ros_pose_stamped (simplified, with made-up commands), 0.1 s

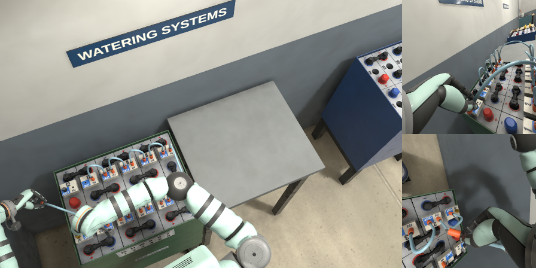R 488 147 1065, 44 -41 -80, 4 90 -44, 0, tips 13 31 105, 13 46 106, 6 38 53. L 628 245 1064, -24 -38 -89, -68 72 -12, 0, tips 10 -31 105, 14 -46 106, 6 -38 52. Base. Camera 15 41 2394, 35 -27 -90, -58 -82 2
right_pose: {position: {x: 0.4884, y: 0.1472, z: 1.0650}, orientation: {x: -0.033, y: 0.948, z: -0.222, w: 0.227}}
right_gripper: {position: 0.0000}
right_thumb: {thumb_x: 0.0127, thumb_y: 0.0313, thumb_z: 0.1049}
right_index: {index_x: 0.0134, index_y: 0.0465, index_z: 0.1063}
right_middle: {middle_x: 0.0055, middle_y: 0.0377, middle_z: 0.0528}
left_pose: {position: {x: 0.6285, y: 0.2447, z: 1.0644}, orientation: {x: 0.349, y: -0.908, z: 0.136, w: 0.186}}
left_gripper: {position: 0.0000}
left_thumb: {thumb_x: 0.0102, thumb_y: -0.0308, thumb_z: 0.1050}
left_index: {index_x: 0.0135, index_y: -0.0463, index_z: 0.1063}
left_middle: {middle_x: 0.0055, middle_y: -0.0385, middle_z: 0.0524}
base: {forward: 0.0000, left: 0.0000, turn_left: 0.000}

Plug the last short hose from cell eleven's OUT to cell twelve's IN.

right_pose: {position: {x: 0.5171, y: 0.1436, z: 1.0631}, orientation: {x: -0.034, y: 0.934, z: -0.210, w: 0.288}}
right_thumb: {thumb_x: 0.0207, thumb_y: 0.0763, thumb_z: 0.0719}
right_index: {index_x: 0.0255, index_y: 0.0014, index_z: 0.0684}
right_middle: {middle_x: 0.0055, middle_y: 0.0377, middle_z: 0.0529}
left_pose: {position: {x: 0.6405, y: 0.2504, z: 1.0622}, orientation: {x: 0.402, y: -0.874, z: 0.164, w: 0.218}}
left_thumb: {thumb_x: 0.0202, thumb_y: -0.0768, thumb_z: 0.0720}
left_index: {index_x: 0.0245, index_y: -0.0013, index_z: 0.0693}
left_middle: {middle_x: 0.0055, middle_y: -0.0384, middle_z: 0.0525}
